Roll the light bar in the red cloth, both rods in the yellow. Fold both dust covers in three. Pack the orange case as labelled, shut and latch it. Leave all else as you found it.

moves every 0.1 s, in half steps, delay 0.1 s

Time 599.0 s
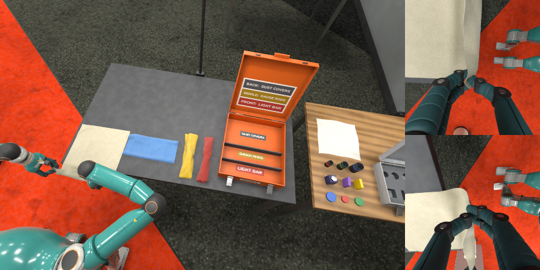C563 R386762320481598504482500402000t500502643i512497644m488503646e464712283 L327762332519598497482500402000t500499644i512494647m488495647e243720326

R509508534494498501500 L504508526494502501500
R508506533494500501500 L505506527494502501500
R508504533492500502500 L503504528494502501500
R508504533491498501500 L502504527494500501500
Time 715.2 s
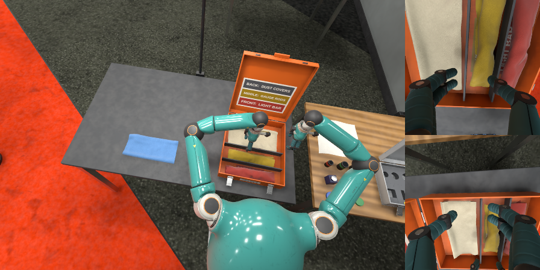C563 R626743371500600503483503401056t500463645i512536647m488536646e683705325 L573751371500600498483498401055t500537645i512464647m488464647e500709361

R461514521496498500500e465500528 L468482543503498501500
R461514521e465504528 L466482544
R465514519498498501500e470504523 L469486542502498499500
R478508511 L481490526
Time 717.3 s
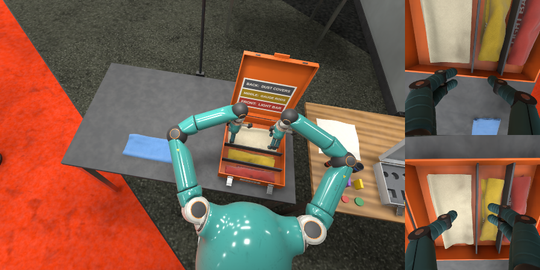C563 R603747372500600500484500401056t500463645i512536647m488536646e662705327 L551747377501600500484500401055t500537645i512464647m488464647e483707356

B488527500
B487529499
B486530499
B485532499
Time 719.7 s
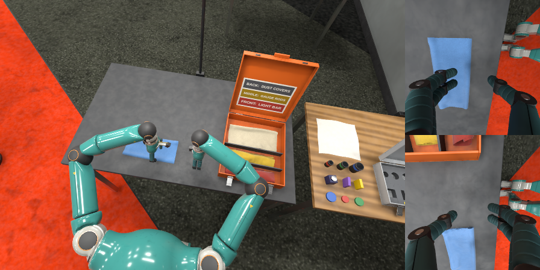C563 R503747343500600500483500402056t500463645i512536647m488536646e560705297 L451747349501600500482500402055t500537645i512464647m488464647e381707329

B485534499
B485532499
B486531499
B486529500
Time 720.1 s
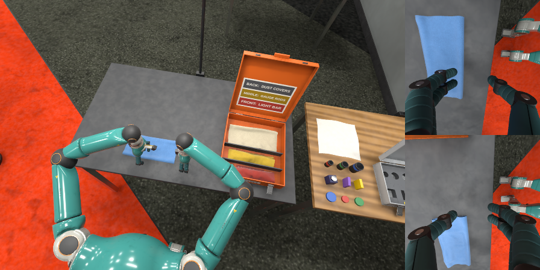C563 R490747339500600500482500402056t500463645i512536647m488536646e549705294 L438747346501600500482500402055t500537645i512464647m488464647e370707326

B487527500
B488525499
B489524499
B490522499
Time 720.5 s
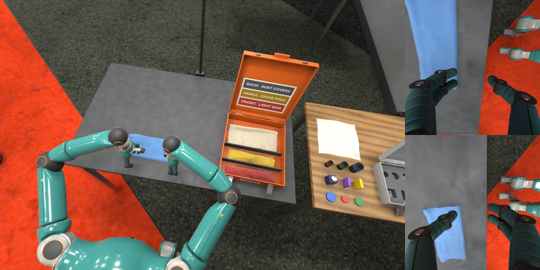C563 R477747336500600500482500402056t500463645i512536647m488536646e534705290 L425747342501600500482500402055t500537645i512464647m488464647e355707323

B491519500
B492517500
B493515500
B495513499
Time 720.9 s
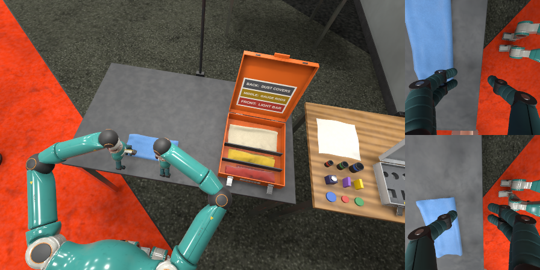C563 R469747334500600500482500402056t500463645i512536647m488536646e527705288 L418747341501600500482500402055t500537645i512464647m488464647e348707321

B496510499
B496507500
B497505500
hold
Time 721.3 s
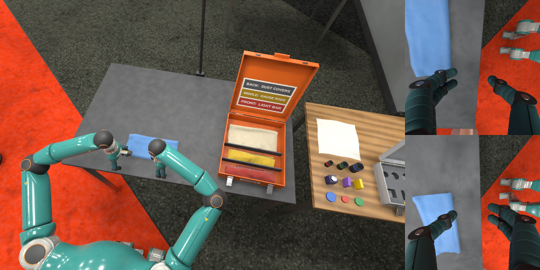C563 R465747332500600500482500402056t500463645i512536647m488536646e522705286 L413747339501600500482500402055t500537645i512464647m488464647e343707320

hold
hold
hold
hold
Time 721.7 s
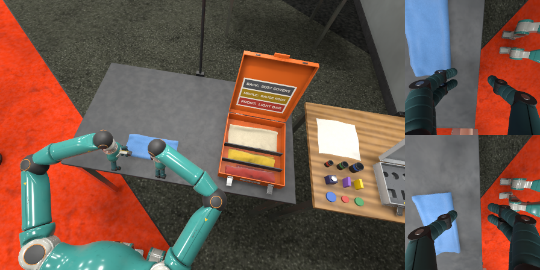C563 R465747332500600500482500402056t500463645i512536647m488536646e522705286 L414747340501600500482500402055t500537645i512464647m488464647e343707320

hold
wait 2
R499510526 L498510524
R498520550 L498520550
R496526563 L498526562
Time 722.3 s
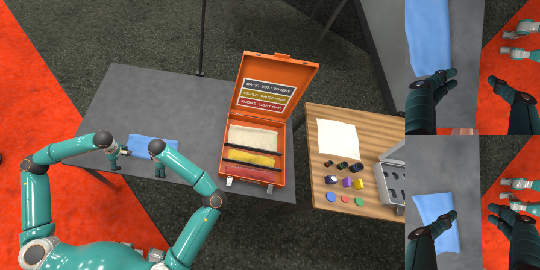C563 R465747334500600500482500402056t500463645i512536647m488536646e521705287 L413747341501600500482500402055t500537645i512464647m488464647e343707320

R498524562 L498526562
R498524559 L498524559
R500524558 L501524556
R503524555501500502500 L503524555
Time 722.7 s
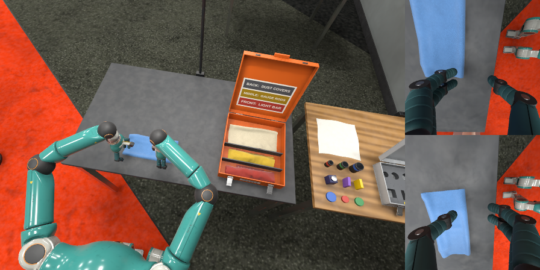C563 R465752348500600500482500402056t500463645i512536647m488536646e513709293 L413753354501600499482499402055t500537645i512464647m488464647e347711322

R505524551 L505524551501500502500
R507524547e467504515 L507524547
R507524547 L508524544
R507522547 L506524545
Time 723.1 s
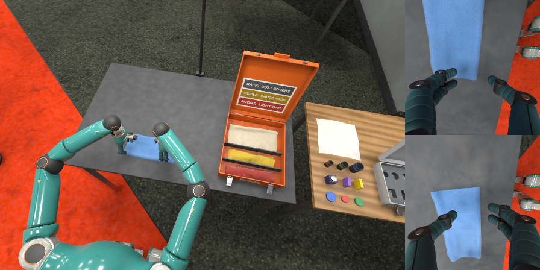C563 R466758359500600500482500402056t500463645i512536647m488536646e506712297 L414758365500600499482499402055t500537645i512464647m488464647e354713323

R507522543 L507522543
R504514526 L505514527
hold
hold
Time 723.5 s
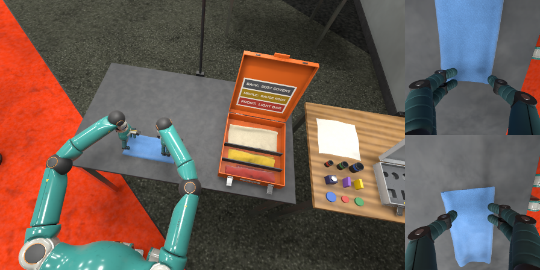C563 R467762367500600500482500402056t500463645i512536647m488536646e498714299 L415762374500600499482499402055t500537645i512464647m488464647e361715324

hold
R501500502
hold
hold
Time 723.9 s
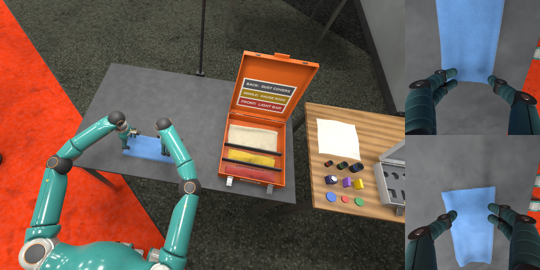C563 R467762367500600500482500402056t500463645i512536647m488536646e498714299 L415762374500600500482500402055t500537645i512464647m488464647e361715324

R499508503 L499508503
R499516505498502501500 L500516504
R500522507 L499522505
R500522507 L499522505
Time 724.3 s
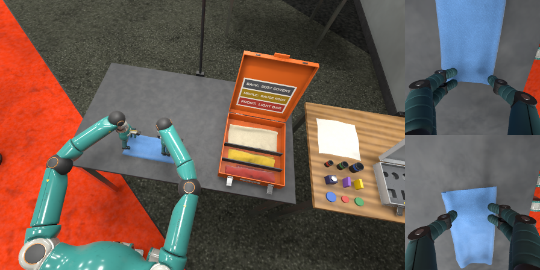C563 R467764368500600500481500402056t500463645i512536647m488536646e497715300 L415764374500600500482500402055t500537645i512464647m488464647e361716324

R499522505 L499522505502500499500
R497522507 L499520505
R499520505 L496520505
R500522504 L498522504
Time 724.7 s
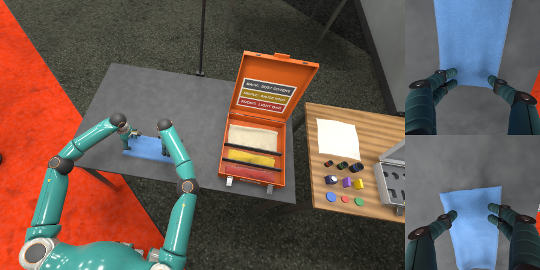C563 R467768369500600500481500402056t500463645i512536647m488536646e496717301 L415768375500600500482500402055t500537645i512464647m488464647e361718324

R500522504 L499522503
R499522503 L501522502
R499522503 L501522502
R499522503 L499520503
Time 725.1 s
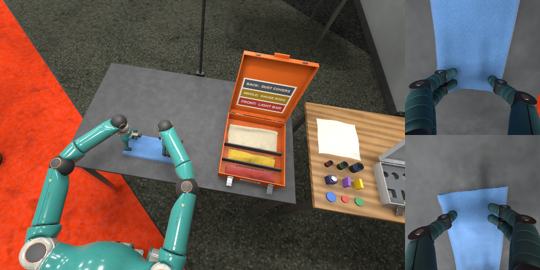C563 R467773370500600500481500402056t500463645i512536647m488536646e495720301 L415773376500600500482500402055t500537645i512464647m488464647e360721324

L499512503
R500504500 L500504500
hold
hold
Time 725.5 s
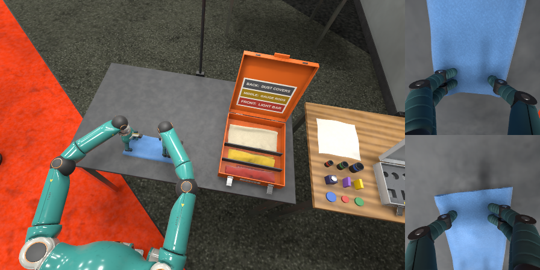C563 R467776370500600500481500402056t500463645i512536647m488536646e495721301 L415775376500600500482500402055t500537645i512464647m488464647e360722324

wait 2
R500502500 L500502500
hold
R500504500 L500502500
L500502500
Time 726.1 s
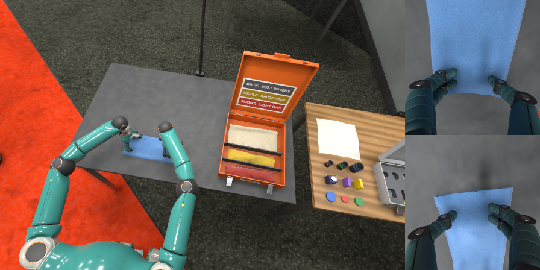C563 R467776370500600500481500402056t500463645i512536647m488536646e495721301 L415776376500600500482500402055t500537645i512464647m488464647e360722324

R500504500 L500504500
hold
R500502500 L500502500
R500504500 L500502500
hold
R499504498
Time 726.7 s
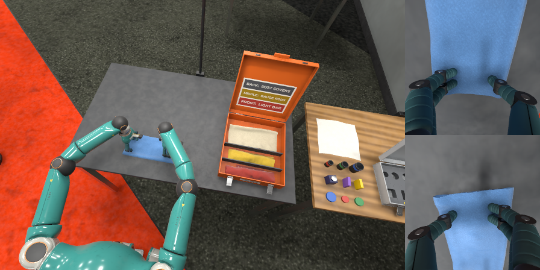C563 R467777370500600500481500402056t500463645i512536647m488536646e495722301 L415776376500600501482501402055t500537645i512464647m488464647e360723324

R499504494 L499502494
R497504488 L497502488
R497502479 L497502479
R497502472 L495502473
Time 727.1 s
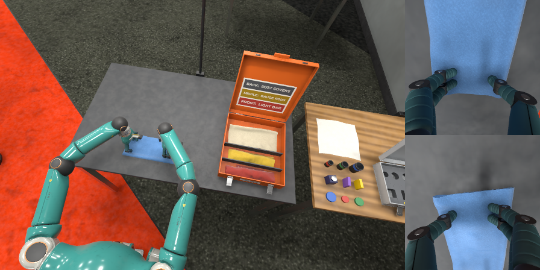C563 R466777369500600500481500402056t500462645i512535646m488535646e499722300 L414776375500600501482501402056t500537645i512464647m488464647e357723324

R496502467 L495502468
R494502466 L493502469
R494502466i500501500 L495502468
R495502468 L495502468
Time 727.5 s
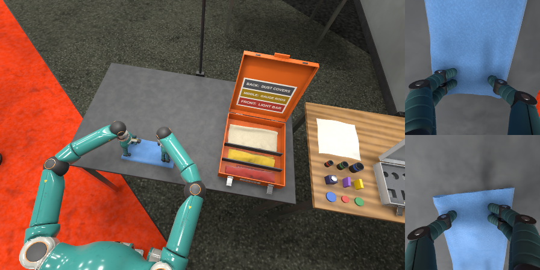C563 R465777363500600500481500402056t500462645i512535646m488535646e504722298 L413776369500600501482501402056t500537645i512464647m488464647e353723324

R495502468t500501500 L495502468
R495502468 L495502468
R495502468499500498500m500501501 L493502469
R495502468 L495502468
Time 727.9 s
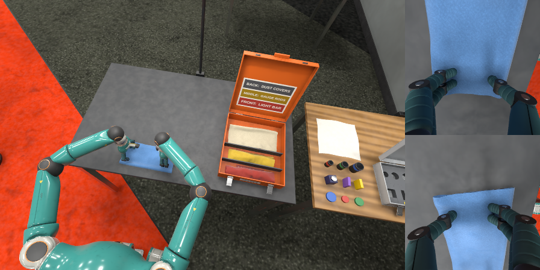C563 R464777356499600500481500402056t500463645i512536646m488535646e510723296 L412776362500600501482501402056t500537645i512464647m488464647e347723323

R493502469 L495502468
R495502468 L495502468
R495504468i500501501 L493502469m500501500
R495502468m500502500 L493502469
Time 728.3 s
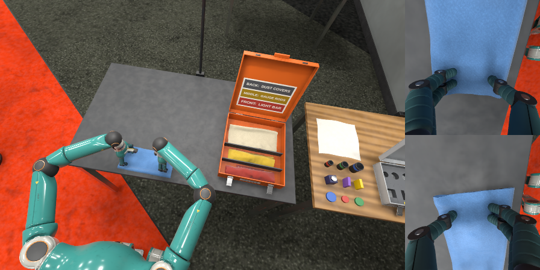C563 R462777348500600500481500402056t500463645i512536646m488535647e515723294 L411777354501600501482501402056t500537645i512464647m488464647e342722322

R495502468 L495502468
R493504469i500501500 L495502468
R493502469t500500501 L496502470
R494502471 L495502473
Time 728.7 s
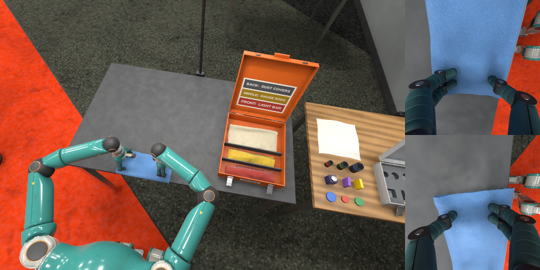C563 R461777341500600500481500402056t500463645i512536647m488536647e518723292 L409777347501600501482501402056t500537645i512464647m488464647e338722321

R496502481500500500500 L496502481
hold
R500504500
hold
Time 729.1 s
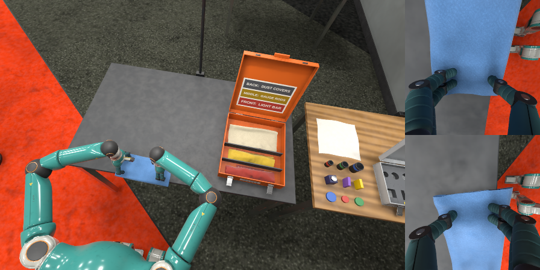C563 R460777338500600500481500402056t500463646i512536647m488536647e519723291 L409777344501600501482501402056t500537645i512464647m488464647e337722320

Rt500500499
Li500500499
hold
R500502500 L501502497m500502500
L500502496
R499502498m500501500 L500502496i500500501
L500500496
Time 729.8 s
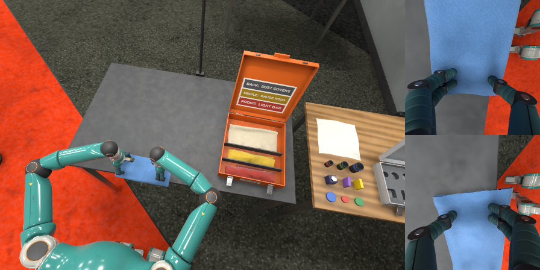C563 R460777337500600500481500402056t500463645i512536647m488536647e520723291 L409777343500600500482501402056t500537645i512464646m488464646e337722320

L500502496
Lm500501500
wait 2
Ri500501499
R500498500 L500498500500500500500
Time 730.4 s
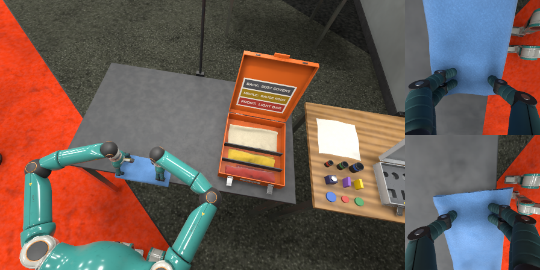C563 R460777337500600500481500402056t500463645i512536647m488536647e520723291 L409777342501600500482501402056t500537645i512464647m488464646e336722320

R502490499504500500500 L500490500503500501500
R502484499506500499500 L498484501
R501480497506498499500i500499501 L497482499504500500500m500499500
R501480497504498500500m500499500 L497484499504500500500
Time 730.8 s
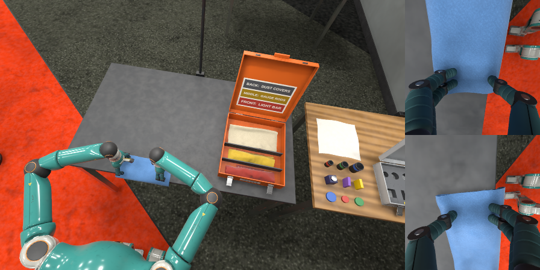C563 R461775337500600502481502402057t500463645i512537646m488537647e520722291 L408775342500600502482502402055t500537645i512464647m488465647e336721320

R502480499504500500500 L499482498504500500500
R502486499503500498500 L499486498
R500494500502500499500
hold
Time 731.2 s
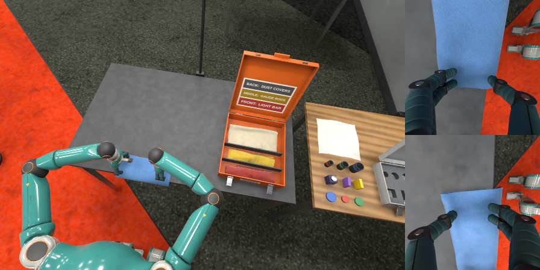C563 R461772337501600505482505402056t500463645i512536647m488536647e521720290 L408771342501600505482505402056t500537645i512464647m488464646e335720319

L501500502
hold
R501498490506500499500t500494500i500506500m500506500 L498496492508500498500t500506500i500494500m500494500
R502492476519500496500 L489492478519500496500
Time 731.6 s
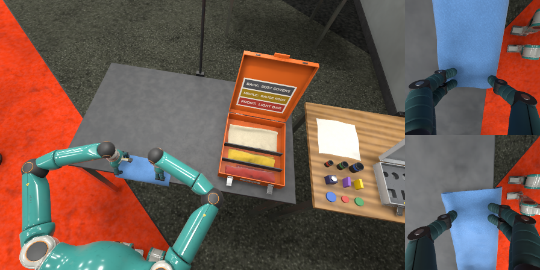C563 R461771337501600506482506402056t500463645i512536647m488536647e522720290 L408771342501600505482505402056t500537645i512464647m488464646e334719319

R504488465527500495500 L484488470527500495500
R505486462529502494500 L485486467529500494500
R505490462529502494500 L486488469529500494500
R503494466529500494500 L485494472529500494500t500501500
